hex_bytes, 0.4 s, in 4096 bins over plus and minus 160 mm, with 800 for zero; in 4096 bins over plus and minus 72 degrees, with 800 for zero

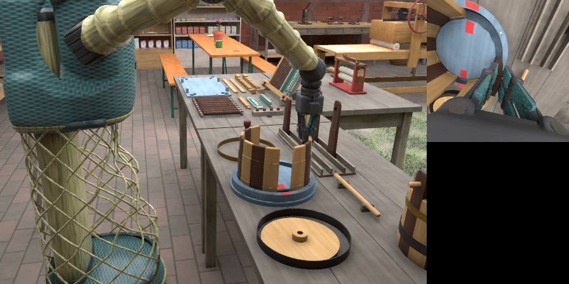R 326 485 1323, 0 100 0, 98 0 18, 13. Base. Camera 666, 0 36 93, 100 -1 0

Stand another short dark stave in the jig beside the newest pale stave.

7F780380B800800800BBB800800800
